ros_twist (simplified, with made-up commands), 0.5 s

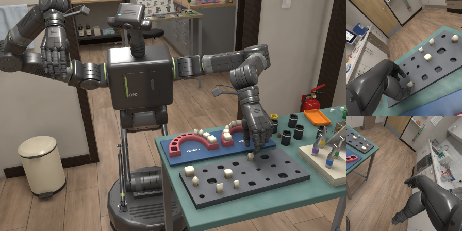R 379 -256 286, 0 0 -100, 100 0 0, 96, tips 15 -12 123, 21 106 124, 4 106 125, -13 107 122, -28 104 102. L 642 309 69, 0 0 -100, -99 -15 0, 18, tips 15 -24 124, 15 -70 126, 7 -44 74, -10 -41 66, -21 -39 60. Base. Camera 1396 -35 617, -87 12 -47, 15 99 -4

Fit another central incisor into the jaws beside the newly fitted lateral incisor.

right_twist: {linear: {x: 0.001, y: 0.000, z: 0.000}, angular: {x: 0.00, y: 0.00, z: 0.00}}
right_gripper: {position: 0.096}
right_thumb: {thumb_x: 0.000, thumb_y: 0.000, thumb_z: 0.000}
right_index: {index_x: 0.000, index_y: 0.000, index_z: 0.000}
right_middle: {middle_x: 0.000, middle_y: 0.000, middle_z: 0.000}
right_ring: {ring_x: 0.000, ring_y: 0.000, ring_z: 0.000}
right_little: {little_x: 0.000, little_y: 0.000, little_z: 0.000}
left_twist: {linear: {x: -0.001, y: 0.003, z: -0.060}, angular: {x: 0.00, y: 0.00, z: 0.00}}
left_gripper: {position: 0.008}
left_thumb: {thumb_x: 0.000, thumb_y: -0.011, thumb_z: 0.000}
left_index: {index_x: 0.000, index_y: 0.020, index_z: -0.002}
left_middle: {middle_x: 0.000, middle_y: 0.000, middle_z: 0.000}
left_ring: {ring_x: 0.000, ring_y: 0.000, ring_z: 0.000}
left_little: {little_x: 0.000, little_y: 0.000, little_z: 0.000}
cmd_vel: {linear: {x: 0.000, y: 0.000}, angular: {z: 0.000}}
